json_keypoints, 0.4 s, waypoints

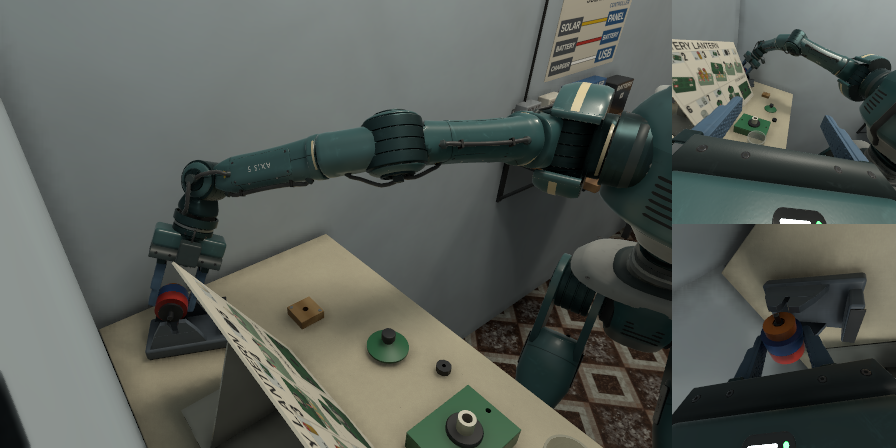R 516 -690 94, 50 -6 -87, -65 64 -42, 50. L 441 47 273, -25 -97 -7, -97 24 7, 110. Base. Camera 835 -157 607, -70 -46 -55, -55 84 -1
{"right": {"points": [457.0, -682.7, 198.0, 538.9, -712.5, 108.5, 494.0, -668.0, 79.6]}, "left": {"points": [471.0, 163.4, 281.6, 378.3, 63.3, 277.8, 504.0, 31.6, 268.8]}, "base": [0.0, 0.0, 0.000]}

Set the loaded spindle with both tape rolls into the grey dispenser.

{"right": {"points": [457.1, -681.4, 187.9, 535.4, -708.8, 96.2, 496.4, -670.5, 71.1]}, "left": {"points": [471.0, 163.5, 281.6, 378.3, 63.4, 277.8, 504.0, 31.7, 268.8]}, "base": [-0.4, -0.2, 0.000]}
